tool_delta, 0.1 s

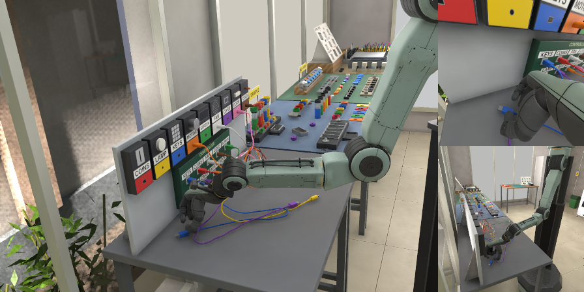R -156 671 1064, -43 89 -18, -37 1 93, 17, tips 22 31 129, 23 82 130, 8 53 89, -13 49 80. Base. Camera 1550, -3 36 93, 100 8 0

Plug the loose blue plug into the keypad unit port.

R495502516500501500499t500500500i499500500m500500500r500500500 B500500500
